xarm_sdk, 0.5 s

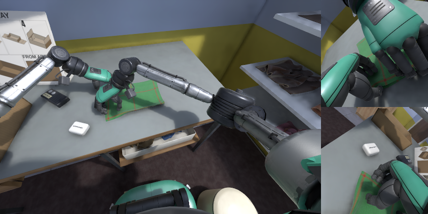R 492 113 797, 0 5 -100, -10 99 5, 38, tips 15 20 124, 21 73 125, 4 74 125, -13 74 122, -27 76 110. L 601 125 796, 1 -5 -100, -9 99 -5, 37, tips 15 -22 124, 21 -74 126, 4 -74 126, -13 -74 122, -28 -76 109. Base. Head -12 42. Camera 167 -17 1220, 58 -15 -80, -20 -98 4
right.set_servo_cartesian([492.1, 112.6, 796.6, 177.1, 0.2, -174.0])
right.set_gripper_position(338)
right.move_thumb(15.2, 20.2, 123.8)
right.move_index(20.9, 73.2, 125.2)
right.move_middle(4.1, 73.5, 125.5)
right.move_ring(-12.7, 73.8, 121.8)
right.move_little(-27.4, 75.7, 109.6)
left.set_servo_cartesian([600.9, 125.0, 796.0, -176.9, 0.3, -174.6])
left.set_gripper_position(324)
left.move_thumb(15.0, -21.9, 124.2)
left.move_index(21.0, -73.6, 125.7)
left.move_middle(4.2, -73.5, 125.6)
left.move_ring(-12.8, -73.9, 122.0)
left.move_little(-27.5, -75.8, 109.4)
base.move(0.0, 0.0, 0.0)
head.move(-12.0, 42.0)

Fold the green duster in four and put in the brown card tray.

right.set_servo_cartesian([492.1, 111.0, 794.4, 176.9, 0.1, -174.0])
right.set_gripper_position(300)
right.move_thumb(14.7, 22.5, 124.6)
right.move_index(20.9, 71.5, 125.1)
right.move_middle(4.1, 70.9, 125.6)
right.move_ring(-12.7, 71.5, 121.7)
right.move_little(-27.5, 72.9, 109.6)
left.set_servo_cartesian([601.1, 125.0, 793.9, -176.9, 0.3, -174.6])
left.set_gripper_position(303)
left.move_thumb(15.4, -22.5, 123.9)
left.move_index(21.0, -70.2, 125.2)
left.move_middle(4.3, -71.0, 125.0)
left.move_ring(-12.8, -70.8, 122.0)
left.move_little(-27.5, -73.0, 109.3)
base.move(0.0, -0.1, 0.0)
